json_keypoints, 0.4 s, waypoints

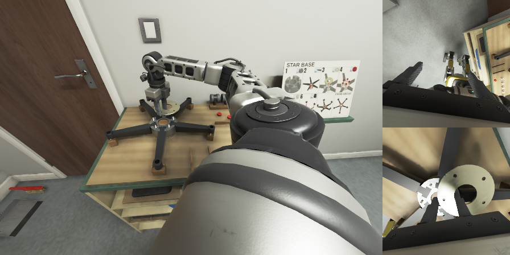R 452 -439 109, 0 0 -100, 12 -99 0, 39. L 295 235 485, 0 0 -100, 0 -100 0, 110. Base. Head -60 42. Camera 82 -73 451, 37 -64 -67, -87 -50 0
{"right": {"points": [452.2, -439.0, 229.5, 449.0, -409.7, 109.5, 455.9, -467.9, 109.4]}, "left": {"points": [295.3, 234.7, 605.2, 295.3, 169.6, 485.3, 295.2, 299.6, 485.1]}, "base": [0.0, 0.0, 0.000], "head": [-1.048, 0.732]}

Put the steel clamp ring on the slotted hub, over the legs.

{"right": {"points": [431.8, -451.3, 222.6, 432.1, -427.2, 102.6, 430.6, -475.8, 102.6]}, "left": {"points": [295.0, 235.0, 605.2, 295.0, 169.9, 485.2, 294.9, 299.9, 485.1]}, "head": [-1.046, 0.732]}
